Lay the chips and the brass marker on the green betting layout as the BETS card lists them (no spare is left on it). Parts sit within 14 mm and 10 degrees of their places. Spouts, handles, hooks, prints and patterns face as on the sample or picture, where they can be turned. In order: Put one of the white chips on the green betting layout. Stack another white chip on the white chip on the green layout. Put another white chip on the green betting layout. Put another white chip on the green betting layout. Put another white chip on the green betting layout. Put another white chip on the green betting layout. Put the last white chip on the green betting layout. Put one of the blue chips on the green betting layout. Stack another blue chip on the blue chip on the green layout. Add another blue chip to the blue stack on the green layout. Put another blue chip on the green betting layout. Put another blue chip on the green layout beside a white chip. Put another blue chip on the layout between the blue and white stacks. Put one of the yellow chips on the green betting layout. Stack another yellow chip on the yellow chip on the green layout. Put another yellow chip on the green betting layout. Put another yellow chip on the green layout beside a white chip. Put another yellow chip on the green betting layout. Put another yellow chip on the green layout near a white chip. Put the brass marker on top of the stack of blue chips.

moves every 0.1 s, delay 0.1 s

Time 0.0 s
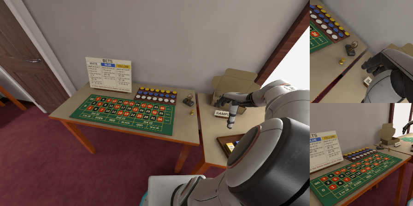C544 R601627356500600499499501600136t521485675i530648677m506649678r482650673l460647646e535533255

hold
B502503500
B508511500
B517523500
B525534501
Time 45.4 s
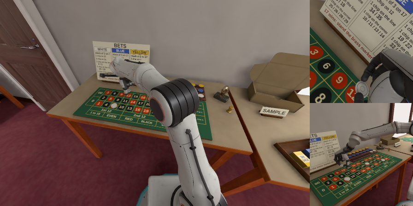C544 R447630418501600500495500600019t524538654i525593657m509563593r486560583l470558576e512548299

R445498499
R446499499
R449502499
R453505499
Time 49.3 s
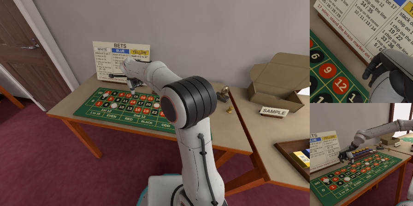C544 R465630417500600500494500600029t523531655i523602657m509562605r486557593l470555584e518544295

R557498499
R558498498
R557498498
R557499499
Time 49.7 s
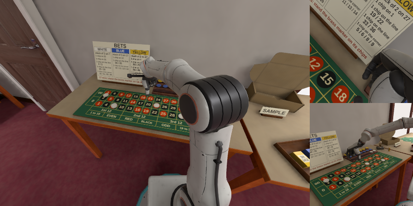C544 R490630417500600500493500600029t523531655i523602657m509562605r486557593l470555584e527539289

R557499499500499499500
R557499499
R557499498
R557499498
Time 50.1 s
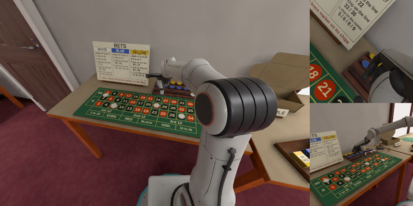C544 R514630416500600500492500600029t523531655i523602657m509562605r486557593l470555584e534537285

R558499499
R556499499
R557500498500499499500
R557499498
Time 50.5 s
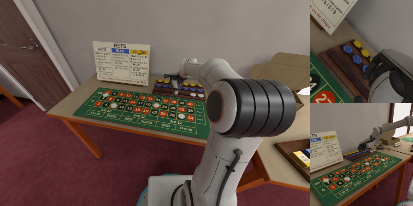C544 R539630416500600500491500600029t523531655i523602657m509562605r486557593l470555584e539537284

R556499499
R555500499
R551503498
R542506498
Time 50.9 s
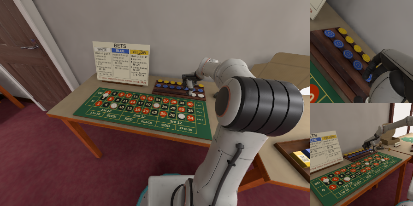C544 R563631415500600500491500600029t523531655i523602657m509562605r486557593l470555584e545538286

R532508499
R519510499500500499500
R508509499
R501505499
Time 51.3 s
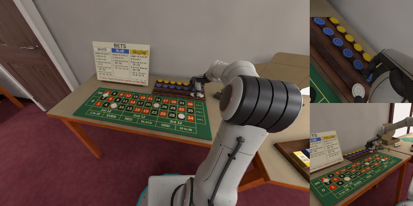C544 R574634415500600500490500600029t523531655i523602657m509562605r486557593l470555584e549539289

hold
hold
hold
hold
hold
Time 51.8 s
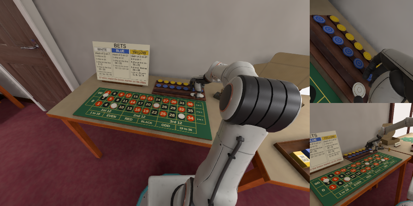C544 R575635415500600500490500600029t523531655i523602657m509562605r486557593l470555584e549540289

R499500499
hold
hold
R499499499
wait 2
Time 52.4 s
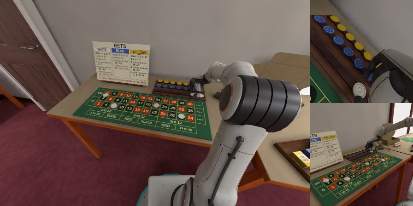C544 R574636415500600500490500600029t523531655i523602657m509562605r486557593l470555584e549540289

R500504499
R501509499
R500510499
R500505499
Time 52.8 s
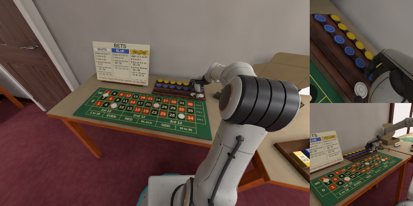C544 R574638415500600500490500600029t523531655i523602657m509562605r486557593l470555584e549540290

R500501499
hold
hold
R500499499t501506499i501494499
Rt501511499i501489499
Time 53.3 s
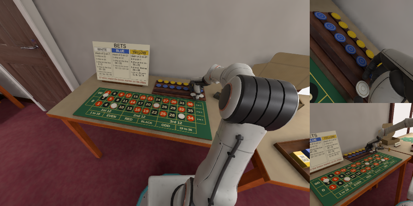C544 R574639415500600500490500600029t523531655i523602657m509562605r486557593l470555584e550540290

Rt500501499i500499499
Rt500503499i500498499m500500496r500500496l501501497
Ri500498499l501501496
Rm500500495r500500496
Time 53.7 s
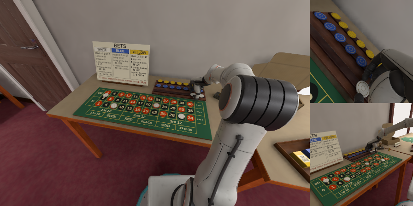C544 R574639415500600500490500600022t524536654i524597656m509562604r486557592l470555584e550540290

Rm500500496r500500496l500501496
Rt500502500i500498500m500500496r500500496
Rm500500496r500501496l500501497
R500498499m500500496l500501498
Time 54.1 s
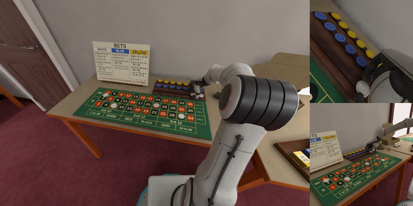C544 R574639415500600500491500600018t524539654i524594656m509562598r486557587l470557578e550540290

R500497499t500503499i500497499r499502498
R500497499
R499494499m500501499l501500499
R498490499r500501499
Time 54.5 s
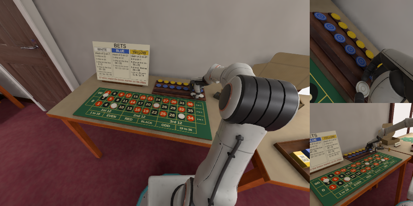C544 R574639415500600500491500600018t524539654i524594656m509562594r486559584l469558576e549540290

R493486499
R484484498
R472485498
R461488497
